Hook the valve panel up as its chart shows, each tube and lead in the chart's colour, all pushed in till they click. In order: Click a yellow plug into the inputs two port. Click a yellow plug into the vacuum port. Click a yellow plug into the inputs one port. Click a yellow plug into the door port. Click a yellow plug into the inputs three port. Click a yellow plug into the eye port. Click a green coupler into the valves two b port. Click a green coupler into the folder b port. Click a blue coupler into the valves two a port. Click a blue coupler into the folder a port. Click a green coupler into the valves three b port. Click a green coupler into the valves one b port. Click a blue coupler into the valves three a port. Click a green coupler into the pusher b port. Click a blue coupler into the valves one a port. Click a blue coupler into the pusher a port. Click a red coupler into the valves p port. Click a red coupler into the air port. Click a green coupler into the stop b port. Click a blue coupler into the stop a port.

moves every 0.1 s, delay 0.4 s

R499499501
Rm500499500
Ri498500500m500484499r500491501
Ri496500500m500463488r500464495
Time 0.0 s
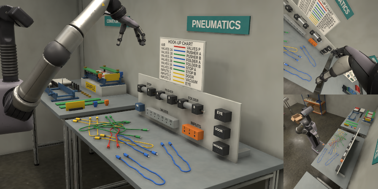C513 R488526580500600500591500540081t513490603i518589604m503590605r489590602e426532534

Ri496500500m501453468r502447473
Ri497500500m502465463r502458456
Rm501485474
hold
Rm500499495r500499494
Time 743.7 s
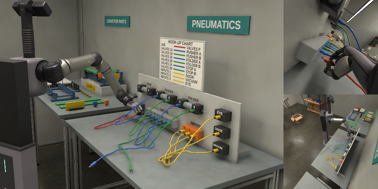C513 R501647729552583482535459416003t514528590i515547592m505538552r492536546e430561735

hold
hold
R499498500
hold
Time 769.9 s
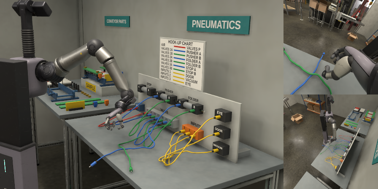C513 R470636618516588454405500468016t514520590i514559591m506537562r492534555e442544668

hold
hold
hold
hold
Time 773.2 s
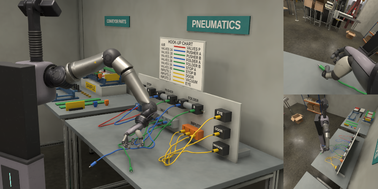C513 R492637573513587453403501475016t514520590i514559591m506537562r492534555e465547628

R494532493499509500500
R493535493499509501500
R495533494499508500500
R495529495499506500500
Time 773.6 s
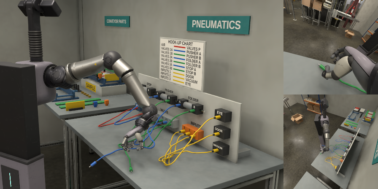C513 R491644572510587452402501481016t514520590i514559591m506537562r492534555e466552626

R497523498
R498519500500502500500
R499514501
R499510501
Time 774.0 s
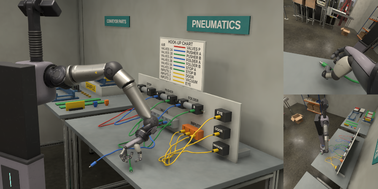C513 R490656569504586450400500491016t514520590i514559591m506537562r492534555e467564621

hold
hold
hold
Rt500504500i500496500
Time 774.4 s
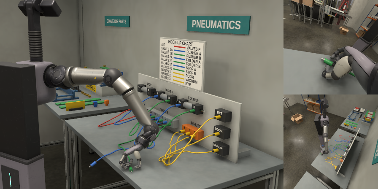C513 R489661569504587450400500492016t514520590i514559591m506537562r492534555e467569618

Rt501505500
Ri501495500
Ri500495500
Ri500496500
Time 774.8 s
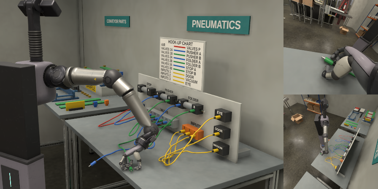C513 R489661569504587450400500492015t514520590i514558591m506537562r492534555e467570618

Rt500502500i501495500
Rt500502500i501495500
Rt500503500i501495500
Rt500503499i500496499
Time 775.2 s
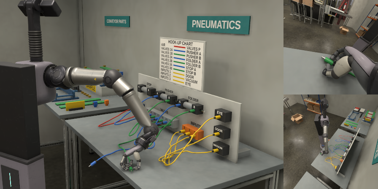C513 R489661569504587450400500492008t515525590i515552591m506537562r492534555e467570618

Rt501513493i502488492m500500498r500500499
Rt503522487i505480485m500500497r500500498
Rt504524485i505479483
Rt503523485i504479484m500500497r500500498
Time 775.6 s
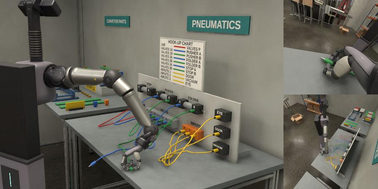C513 R489661569504587450400500492004t515526591i515549592m506537562r492534555e467570618

Rr500500498
Rm500500497r500500498
Rr500500498
hold
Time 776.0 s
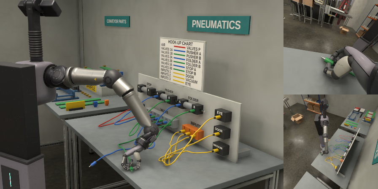C513 R490661569504587450400500492002t515528590i515548591m506537559r492534553e467570618

Rm500500498r500500498
hold
Rm500500498r500501498
hold
R499496501
R499492502500499500500i505478483m500501499r500501499
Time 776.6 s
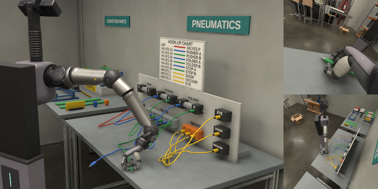C513 R490661569504587450400500492002t514529590i515548591m506537554r492535549e467570618

R499483505499498500500
R499476509498496500500
R499470514496494499500
R499466517495493499500
R499464520495491499500
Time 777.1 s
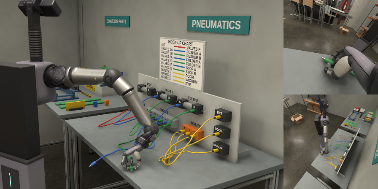C513 R490658570505586450400500490002t514529590i516548591m506538553r492536547e467567619

R499464522494491499500
R498465527493489499500
R498466532492487498500
R497466539492484498500
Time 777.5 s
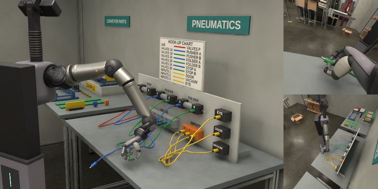C513 R490647575511583446402500481002t514529590i516548591m506538553r492536547e468555626

R496467543491482497500
R496468546491481496500
R496468546491481496500
R496468546493481496500
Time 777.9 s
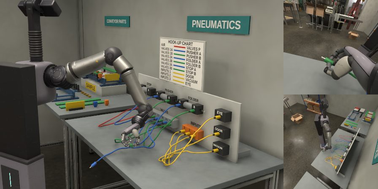C513 R490636584520579441405500468002t514529590i516548591m506538553r492536547e465542638

R496468546494481496500
R495468545495481496500
R495469545495481497500
R496471546496481497500
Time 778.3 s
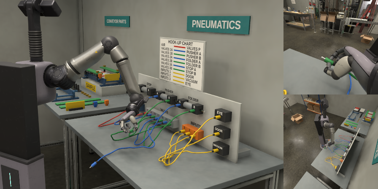C513 R489625600537571440415500447002t514529590i516548591m506538553r492536547e459531654

R496474548497481497500
R496479550498481498500
R496483553499481499500
R496486555500481500500
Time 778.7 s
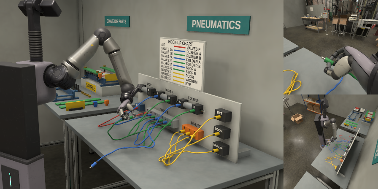C513 R489615616553566447429500429002t514529590i516548591m506538553r492536547e448523667

R496488556501481501500
R496489556501481502500
R496490556502480504500
R497489556502480505500
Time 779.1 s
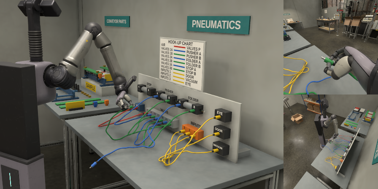C513 R488608634565564459447500415002t514529590i516548591m506538553r492536547e436517674

R497489556502480506500e480492499
R497489556502481507500
R497489556502481508500
R498492557501481509500
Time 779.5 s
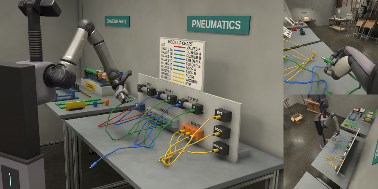C513 R487605654570567476468500405002t514529590i516548591m506538553r492536547e427514675

R500496557501481510500
R502504558500481511500
R504509559500481511500
R504514560499481512500
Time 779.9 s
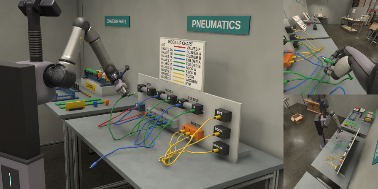C513 R486602673567574493490500400002t514529590i516548591m506538553r492536547e423512674

R505516561499481512500e519517517
R505517560498482513500e520520519
R506517559497482513500e520522520
R510517555497483513500
